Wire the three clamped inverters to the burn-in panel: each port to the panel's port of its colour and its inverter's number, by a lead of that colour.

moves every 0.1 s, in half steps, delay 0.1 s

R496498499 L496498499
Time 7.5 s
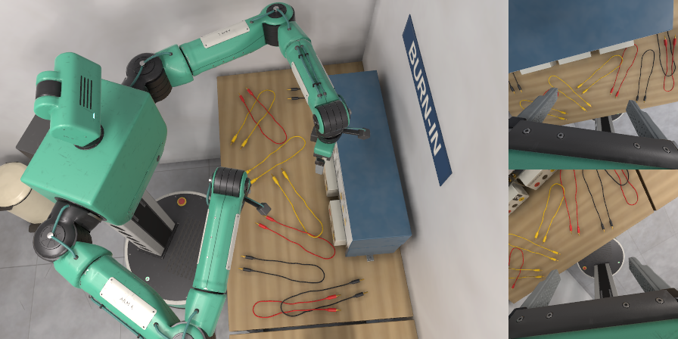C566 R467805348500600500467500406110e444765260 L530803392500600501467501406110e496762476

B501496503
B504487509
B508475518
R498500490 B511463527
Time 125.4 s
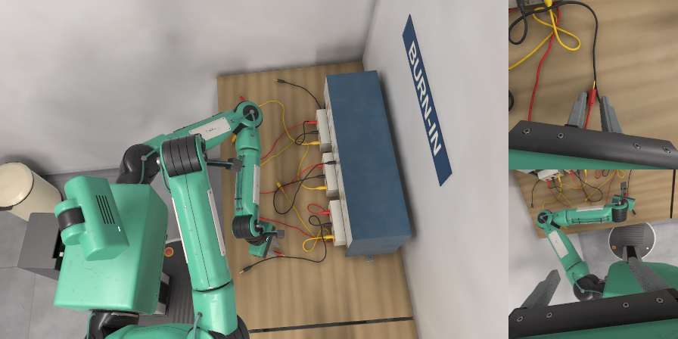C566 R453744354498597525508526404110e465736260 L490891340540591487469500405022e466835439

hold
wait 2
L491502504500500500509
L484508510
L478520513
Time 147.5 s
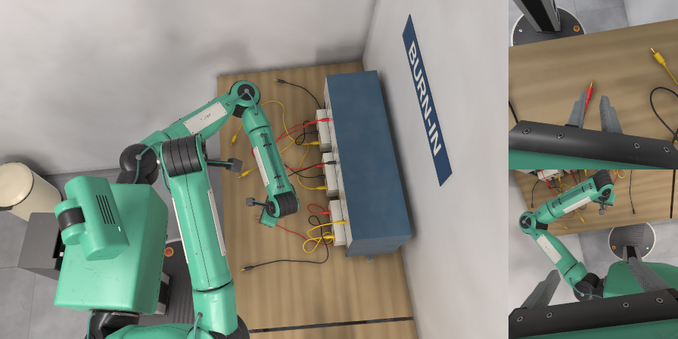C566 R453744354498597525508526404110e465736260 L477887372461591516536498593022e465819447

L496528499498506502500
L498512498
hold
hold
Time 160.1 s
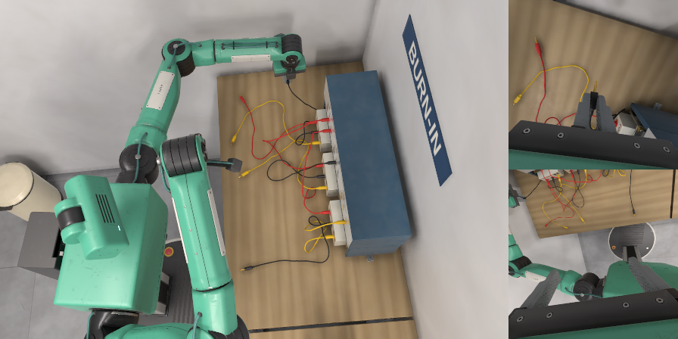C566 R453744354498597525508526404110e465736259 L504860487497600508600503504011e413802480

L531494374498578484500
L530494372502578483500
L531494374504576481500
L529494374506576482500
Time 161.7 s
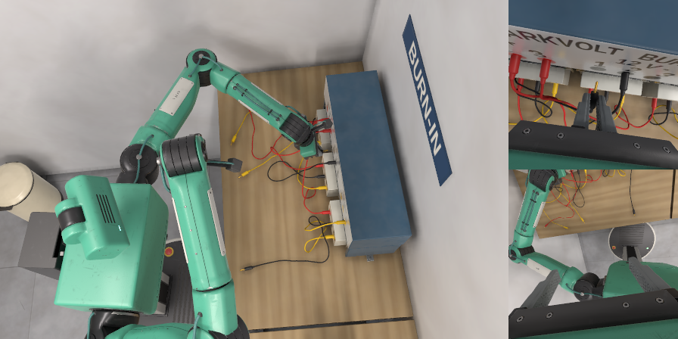C566 R453744354498597525508526404110e465736259 L530865421541591503507500400011e432808473

hold
L500498498497498515500
L502498500497498531500
L504496499497496540500
L502496498497496540500
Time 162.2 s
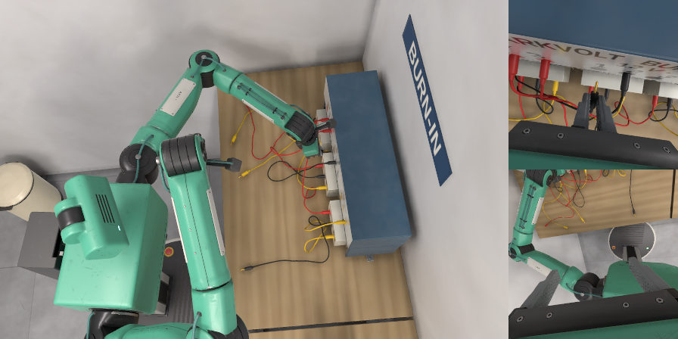C566 R453744354498597525508526404110e465736259 L531865422528596502507500400011e439808470

L499494496496498526500
hold
hold
hold
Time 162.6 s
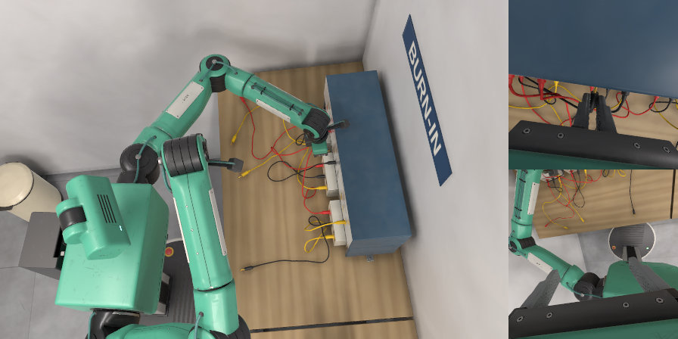C566 R453744354498597525508526404110e465736260 L531865422513599501507500400011e443808467

hold
hold
L508496498499494513500
L516494498499492521500
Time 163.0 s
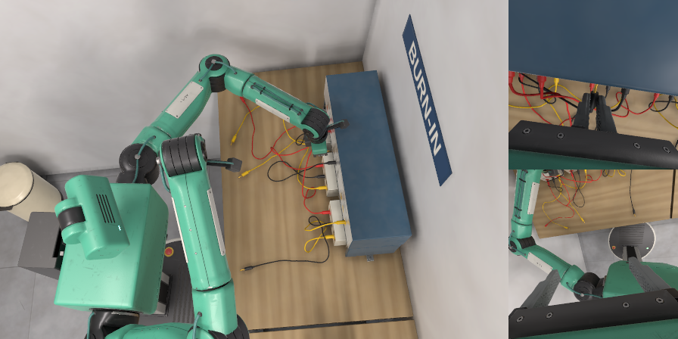C566 R453744354498597525508526404110e465736259 L531865422513599501507500400011e445808466

L520494498497494515500e537498475
L520494498e523492484
L527494502500496500500e518494488
L533492503500496492500e509502494
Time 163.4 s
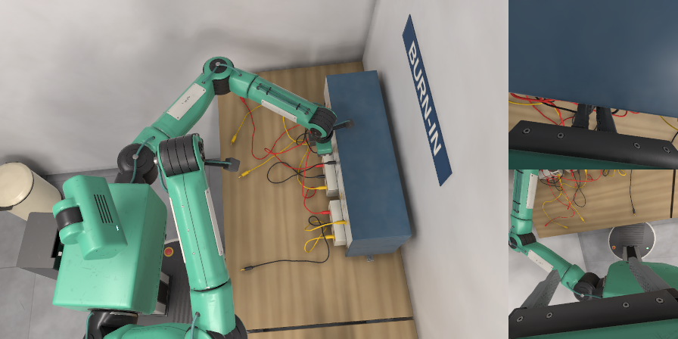C566 R451744354498597526508526404110e465736260 L533865421508600500509500400011e448808464

L535490502501496485500
L535486502501496485500
L537484502500496492500
L542482503500496498500
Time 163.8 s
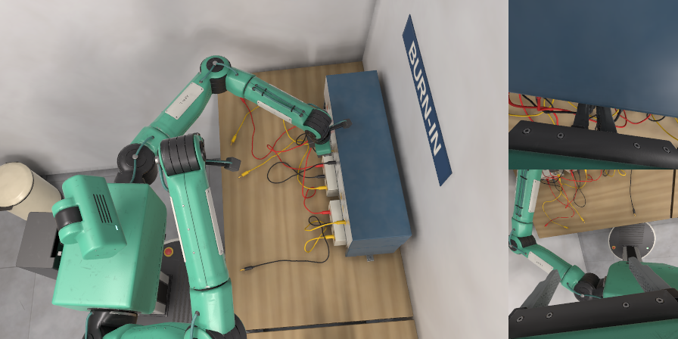C566 R452744354498597525508525404110e465736260 L536866422521598502509500400011e445809466

L544484502
hold
L531482503
L521482501
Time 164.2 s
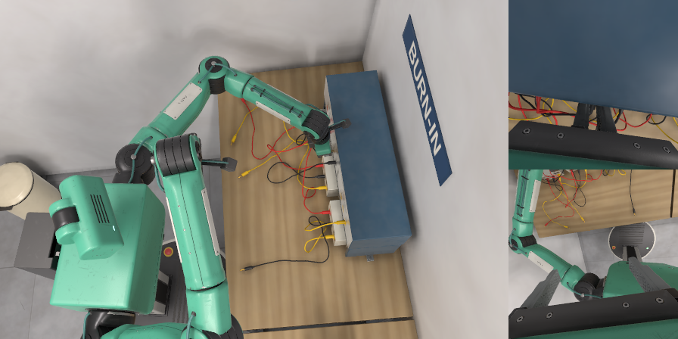C566 R451743354498597525508525404110e465736260 L537866422523597502508500400011e445809466

L518482500
hold
hold
L514484499
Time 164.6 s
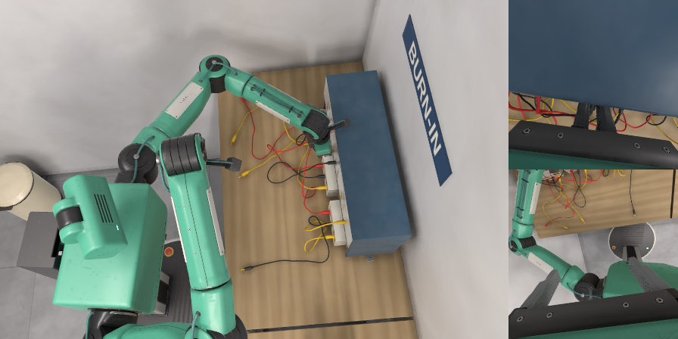C566 R452744354498597525508525404110e465736259 L537866422524597502509500400011e445809467

L506484499
L491484498
L476484495
L470486495
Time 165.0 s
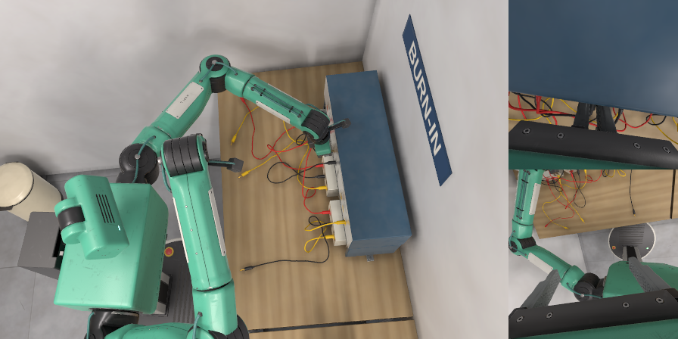C566 R454744354498597525507526404110e465736259 L536865422522598502509500400011e444808467

L471490498
L484496502
hold
hold
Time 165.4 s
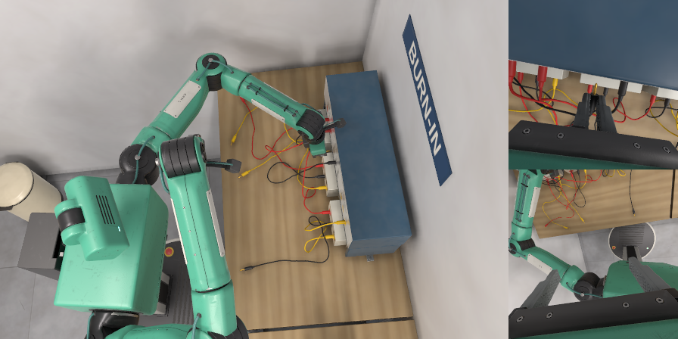C566 R452744354498597526508526404110e465736260 L532864421522598502510499400011e441808469

hold
hold
hold
L496496499499500506500
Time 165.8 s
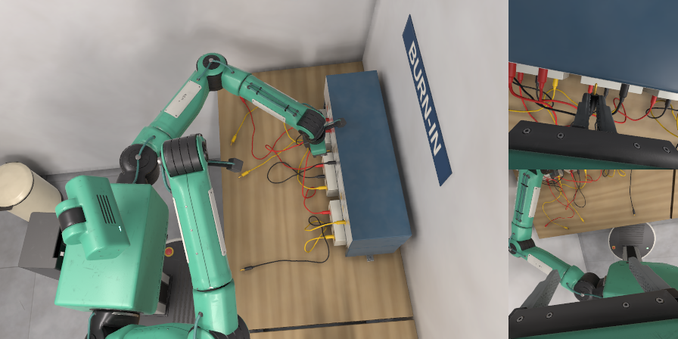C566 R453744354498597525508526404110e465736260 L532864421522598502510499401011e441808469

L496496499499502515500
L497498497498502519500
L497498497500502518500
L496496499501502512500
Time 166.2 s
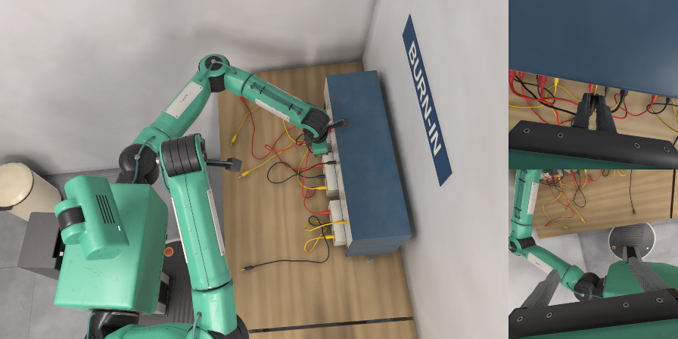C566 R453744354498597525508526404110e465736260 L532864421511599500509499400011e445808466

hold
hold
hold
L510498498
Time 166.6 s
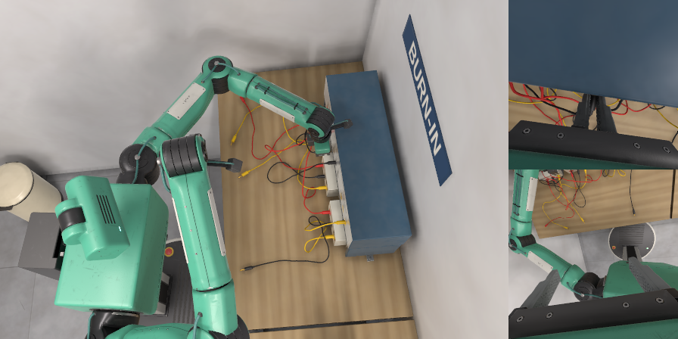C566 R452744354498597525508526404110e465736260 L531864421507600501508500400011e446808466

L520500499
L520498499e520494487
L516498498500500498500
L514498499501500494500
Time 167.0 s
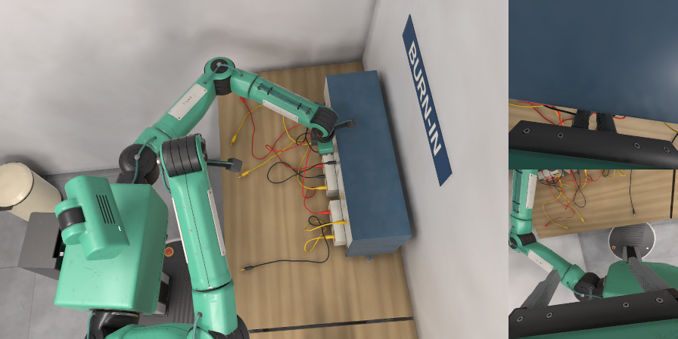C566 R453744354498597526508526404110e465736260 L535864422508600501508500400011e449807464

L516496500501500487500
L516496500500500484500
L518494500501500479500
L523494501500498484500
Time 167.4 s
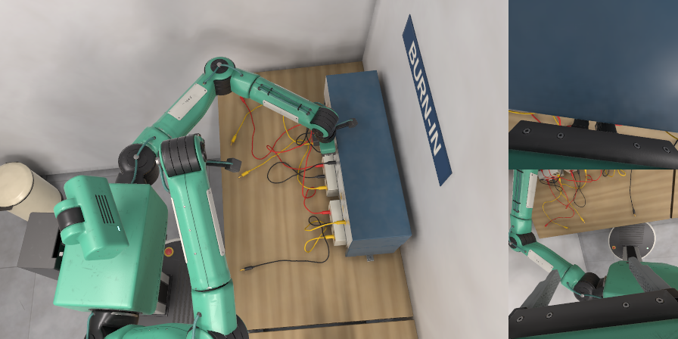C566 R452744354498597525508526404110e465736260 L538865422516599501508500400011e447808465

L531494501501498487500
L529494502
L521494501500500492500
L508496500
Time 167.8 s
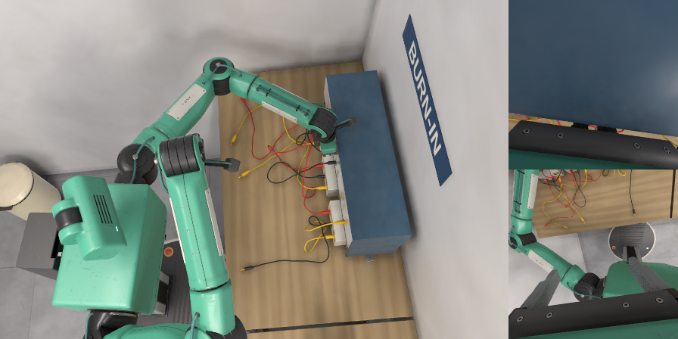C566 R452744354498597526508526404110e465736260 L540864422519598502509500400011e448808464

L498496500
L496494499
hold
hold
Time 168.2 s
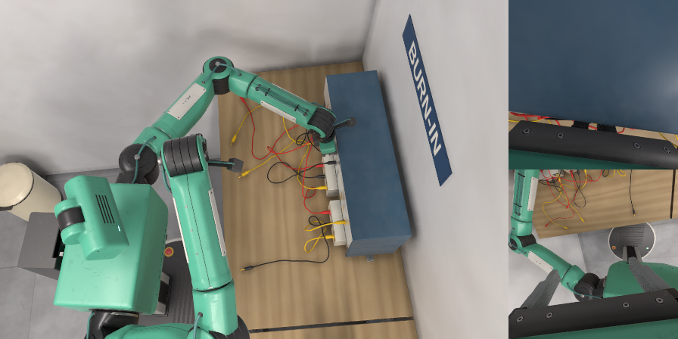C566 R453744354498597525507526404110e465736260 L540864422521598501508500400011e446808465

L499496496500500498511
L499498496500500500500
L493498497
L487498499
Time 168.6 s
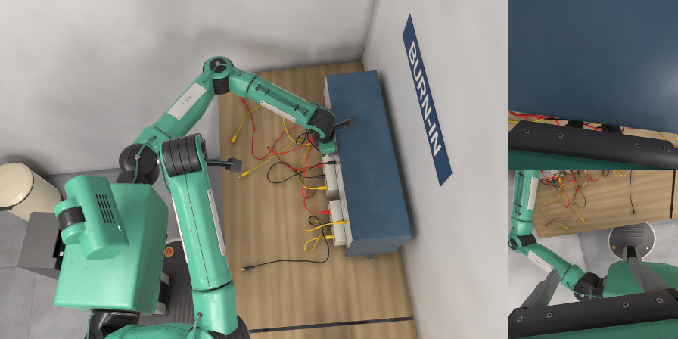C566 R453744354498597526508526404110e465736260 L540864422521598501508500400022e446808465

hold
L493496497
hold
L498498498500500500478
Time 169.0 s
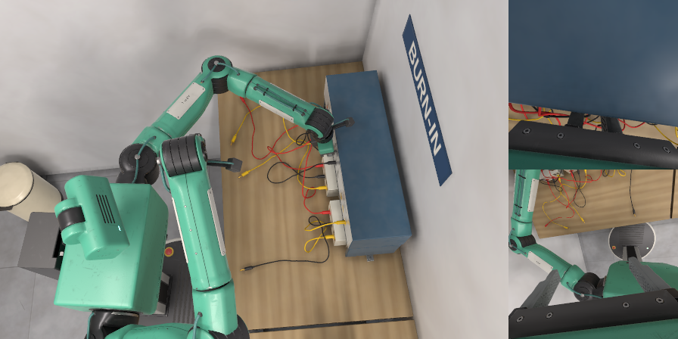C566 R453744354498597525508526404110e465736260 L538864422521598501508500400022e445808466

hold
hold
hold
L502498498
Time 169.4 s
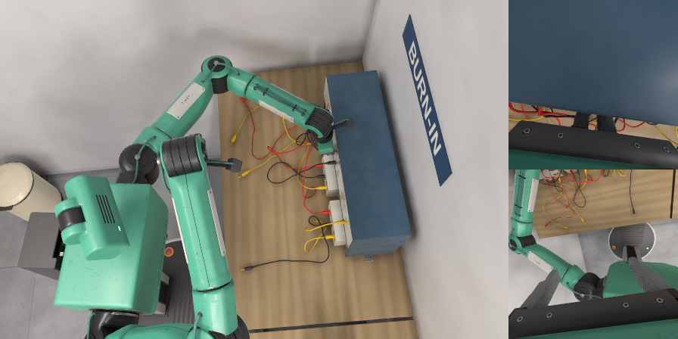C566 R453744354498597525508526404110e465736260 L538864422521598501508499400011e445808466

L508498498
L514498499
L520498499
L523498501
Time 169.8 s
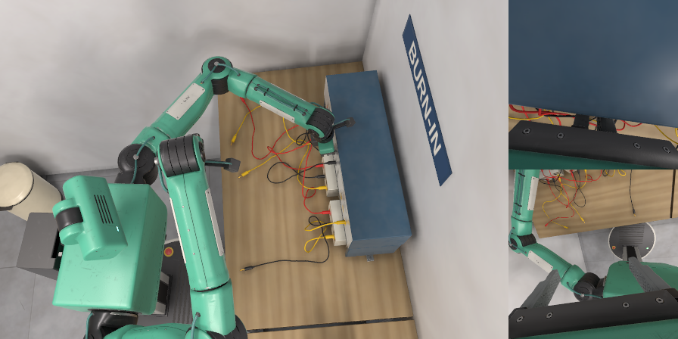C566 R452744354498597526508526404110e465736260 L539864422519598501508500400011e447809465

hold
L513498501
L502498500
L496498499
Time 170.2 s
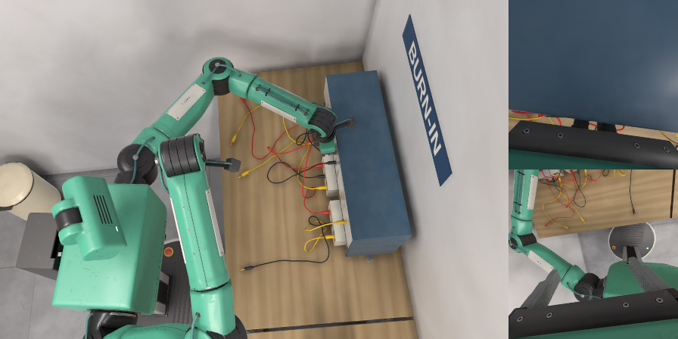C566 R452744354498597525508526404110e465736260 L539864422519598501508500400011e447809465

hold
hold
hold
hold
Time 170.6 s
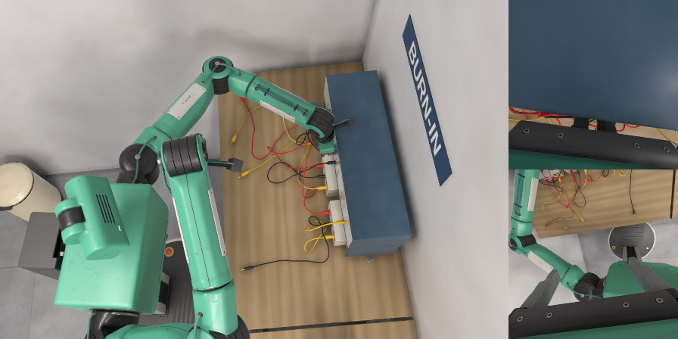C566 R453744354498597525508526404110e465736260 L539864422521598501508500400011e446809466

L497498497500500498517
hold
hold
L498496498
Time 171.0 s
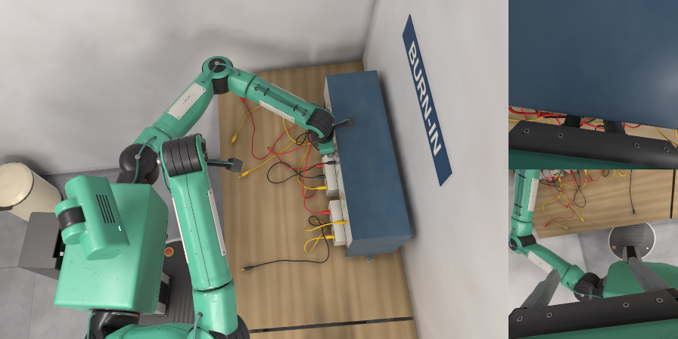C566 R453744354498597525508526404110e465736260 L539865422521598501508499400028e446809466

L498492498
L494486499
L482474500500494502497
L465462500501482504500
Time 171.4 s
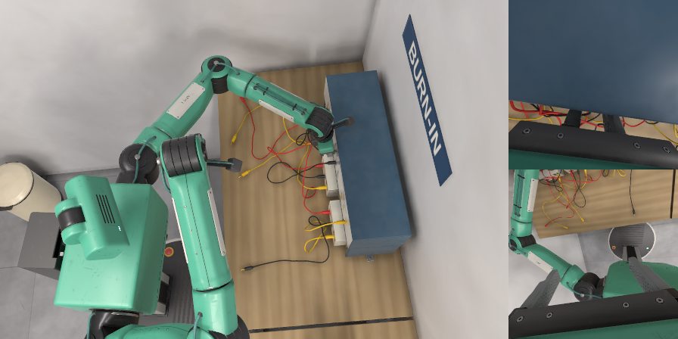C566 R453744354498597525508526404110e465736260 L537862422521598502510499401027e445808467

L445464510501470504495
L429476531499458506500
L420492553500450508500e447484528
L420508572502446510500
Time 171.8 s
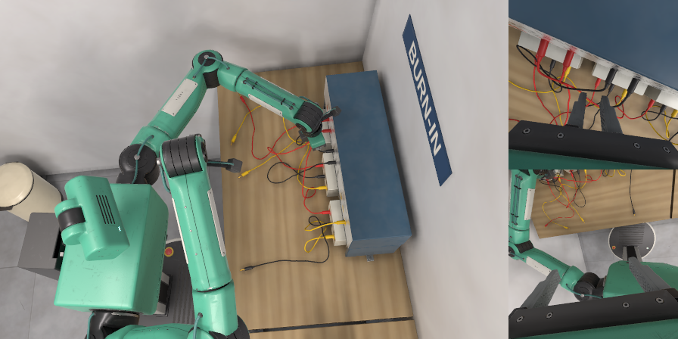C566 R452744354498597526508526404110e465736260 L523857429516599507539500408022e435805472

L420516582502446508500
L421520584503446505500
L419520584505446505500
L420518582507446505500
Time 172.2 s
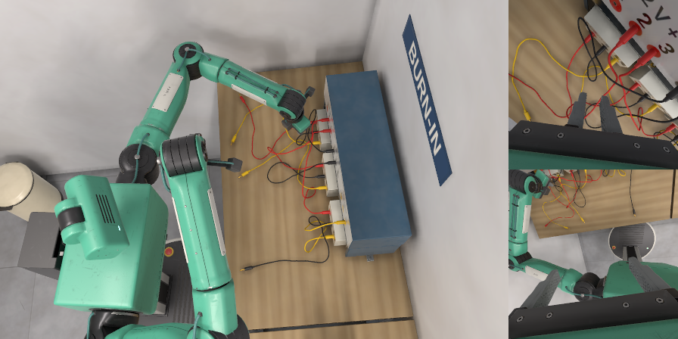C566 R453744354498597525508526404110e465736260 L506862447507599514572505431022e418803478

L421518584509446504500
L421518584509448502500
L421520584509448502500
L420518582511448502500
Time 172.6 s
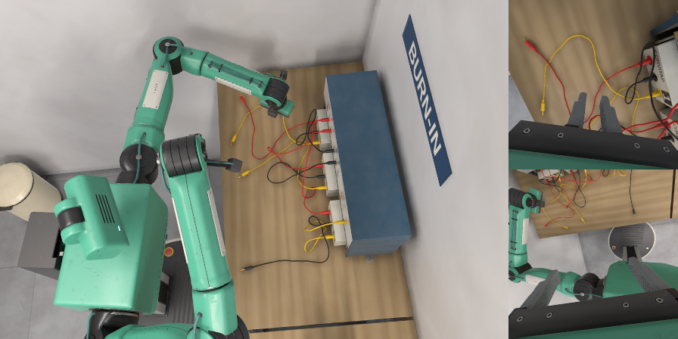C566 R453744354498597526508526404110e465736259 L489866466498598521593509466022e403800481

L421518584514446499500
L421518584514448499500
L420520582516448496500
L422524581518446496500e453492500
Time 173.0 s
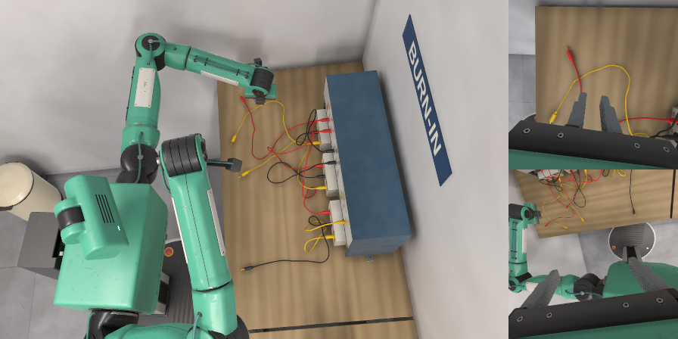C566 R453744354498597526508526404110e465736259 L472871484489595529599510506022e389795482

L431534573518448496500e465494498
L440550563519450494500
L451562548517458494500
L469566527511470495500
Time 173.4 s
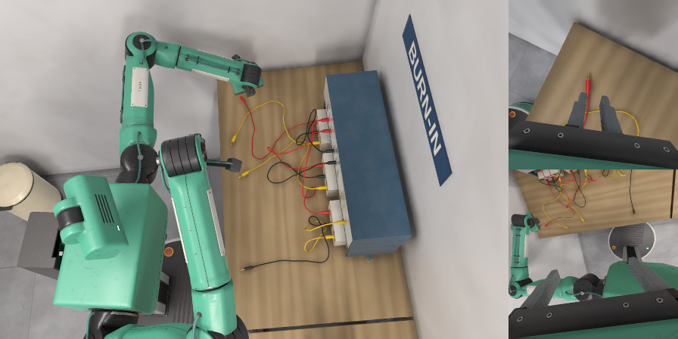C566 R453744354498597525508526404110e465736259 L459882498481592535591502542022e384794481

L484556512508482498500
L495536503504492499500
L498518498
hold
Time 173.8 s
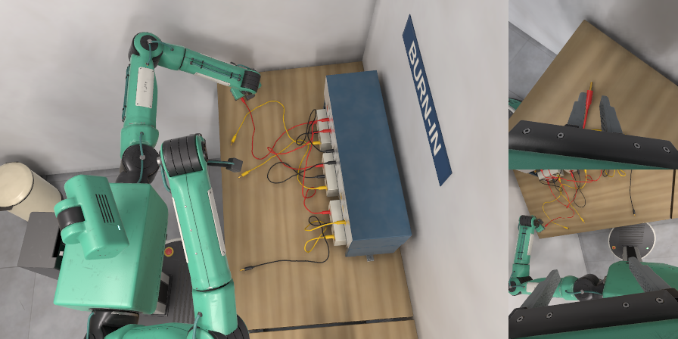C566 R453744354498597525508526404110e465736259 L457891500479591537586500550022e388795482

hold
hold
hold
L495510497
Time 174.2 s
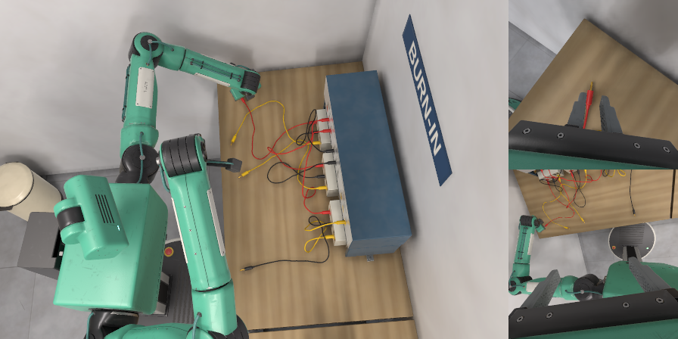C566 R453744354498597525508526404110e465736259 L457891500479591537587500550022e388795482

L493524495
L493536495
L493542497
L497532497
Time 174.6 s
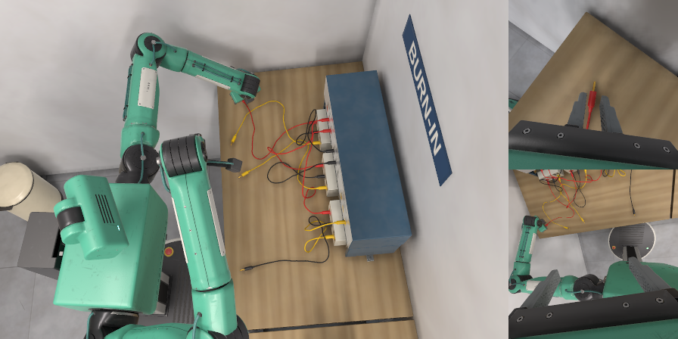C566 R453744354498597525508526404110e465736259 L456899500479591537587500550022e391797482

L497518497500500498478
hold
L498498498
hold
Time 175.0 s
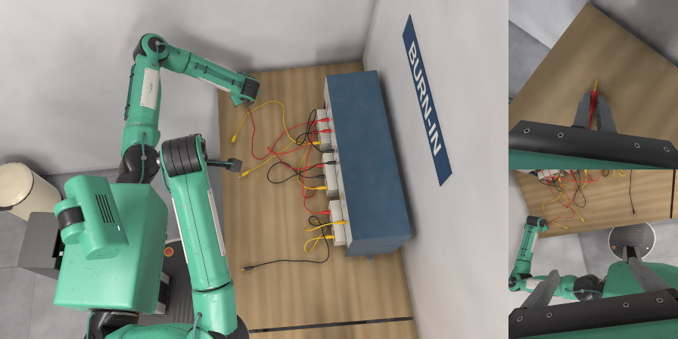C566 R452744354498597526508526404110e465736259 L456901500479591536587500550011e392797482

L500496498
L500488498
L502478498500504500500
L512458491494516501500
L527440482488532503500
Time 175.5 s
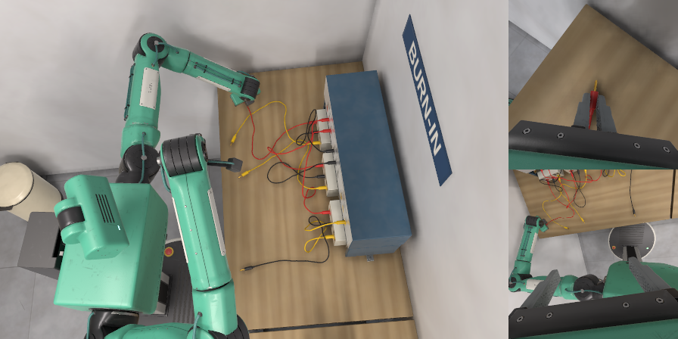C566 R453744354498597525508526404110e465736259 L457898499480591536588500548011e390796482

L546426469482552500500
L562422459479570499500
L577426452481578498500
L586436446483582498500
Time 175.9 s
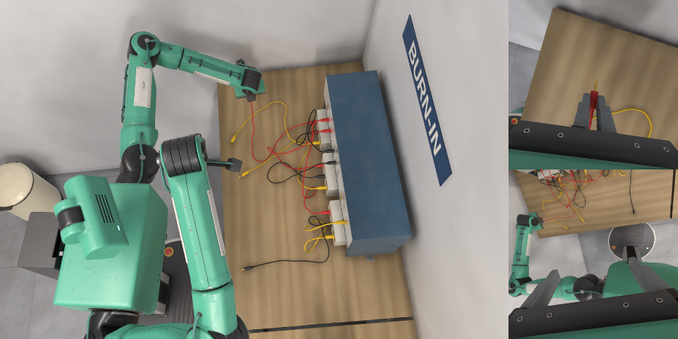C566 R452744354498597525508526404110e465736259 L468883493494595529600504506011e387794481

L595444441488584494500
L597450441492582492500
L597452439495582489500
L597452439499582488500
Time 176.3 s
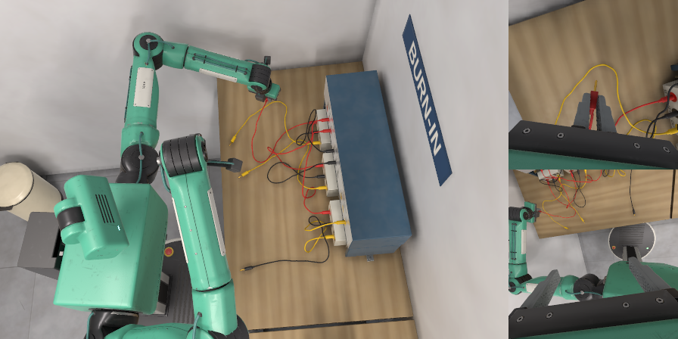C566 R453744354498597525508526404110e465736259 L489872480513597519585499447011e393797482

L597452439505582485500
L597452441508582482500
L591466449512574481500
L583484461512564483500
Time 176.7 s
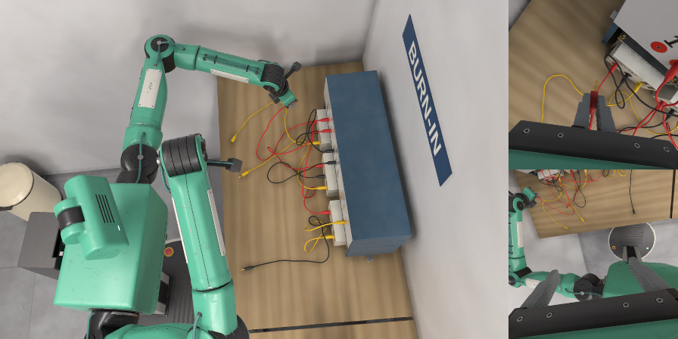C566 R453744354498597525508526404110e465736259 L511862468532594508538495408011e404800481

L570502476511546487500e550510493
L555516490508528492500e544508494
L534514496503512495500e532506495
L518506498502504498500
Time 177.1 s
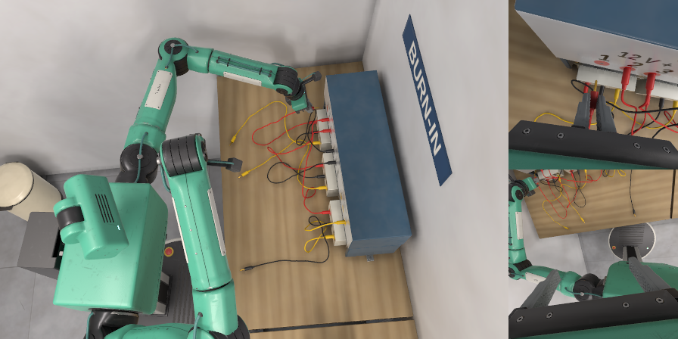C566 R453744354498597525508526404110e465736259 L526864464541591503509499400011e413802480

L506498499
hold
hold
hold
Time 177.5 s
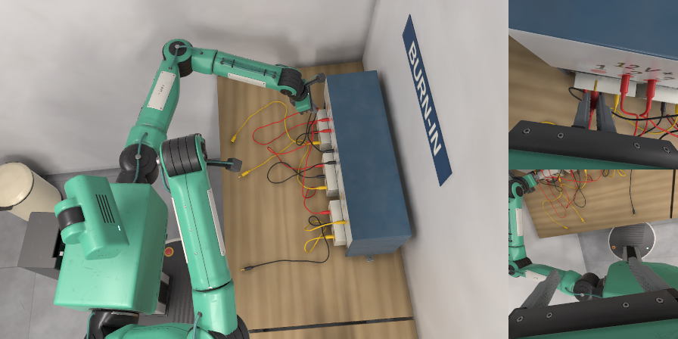C566 R452744354498597525508526404110e465736259 L527864464542591503508500400011e414802479

L506498499500500498500
L514498497501500496500
L516498496
L514496499
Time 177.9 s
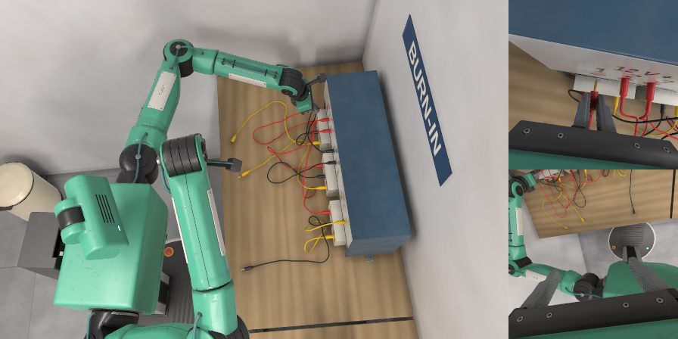C566 R453744354498597525508526404110e465736259 L529865464543590503508500400011e415803479

L516496500
L522496499
L529498500
L535496500500500498500
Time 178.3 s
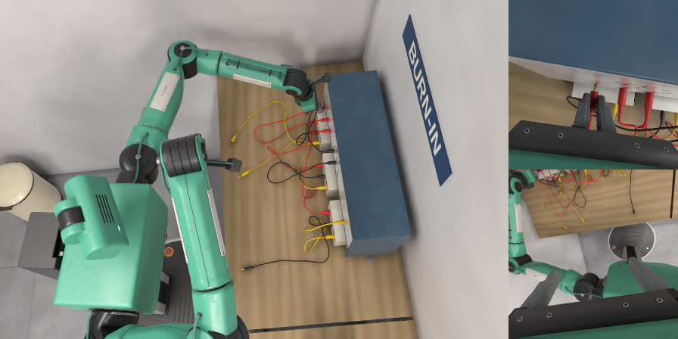C566 R452744354498597525508526404110e465736259 L533865464543590503508500400011e420804478

L527496502
L521496501
L504496501
L494496499
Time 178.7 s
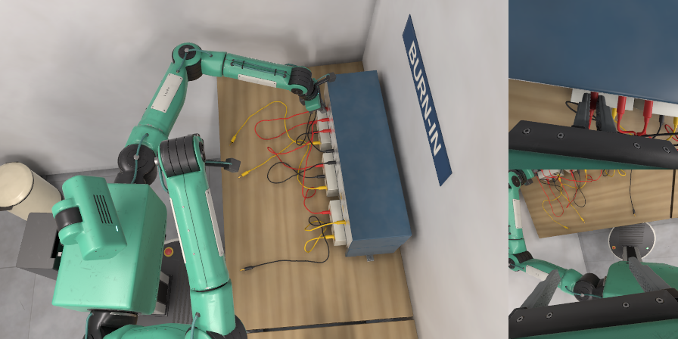C566 R452744354498597526508526404110e465736260 L536865464542591503508499400011e422804477

L493496497
hold
hold
hold
